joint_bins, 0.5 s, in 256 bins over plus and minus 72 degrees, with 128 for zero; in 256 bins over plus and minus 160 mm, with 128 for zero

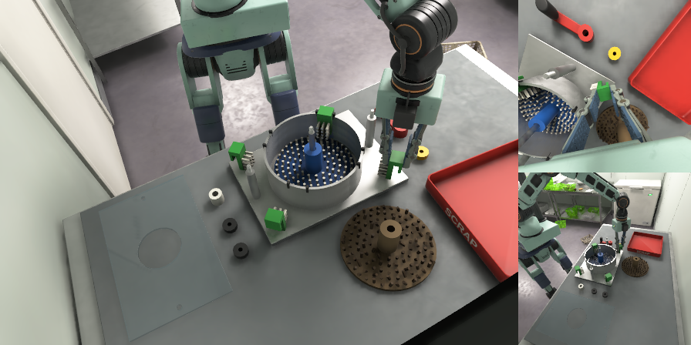R joints -25 48 9 76 -8 56 62, 550 302 938, 0 0 -100, 45 89 0, 25. Torso joints 394. Base. Camera 1020 76 1578, -60 -5 -80, 11 98 -14

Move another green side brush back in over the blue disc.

128 124 128 128 129 132 127 29 128 128 128 128
